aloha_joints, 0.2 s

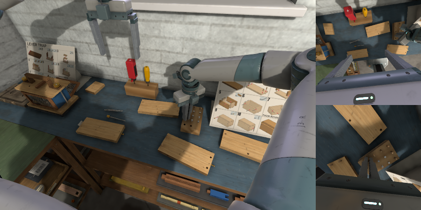R joints 103 26 -118 96 100 -67 21, 627 -132 62, 0 0 -100, 70 -71 0, 6. L joints 119 28 -94 91 -64 100 -116, 592 132 377, 0 0 -100, 0 -100 0, 128. Torso joints 711. Base. Camera 123 -168 636, 67 23 -70, 29 -96 -4
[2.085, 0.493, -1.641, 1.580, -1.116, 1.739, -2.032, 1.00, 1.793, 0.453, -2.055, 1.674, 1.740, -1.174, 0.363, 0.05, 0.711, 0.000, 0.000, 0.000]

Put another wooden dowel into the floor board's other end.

[2.086, 0.493, -1.640, 1.581, -1.116, 1.739, -2.031, 1.00, 1.846, 0.465, -2.049, 1.697, 1.783, -1.202, 0.358, 0.00, 0.711, 0.000, 0.000, 0.000]
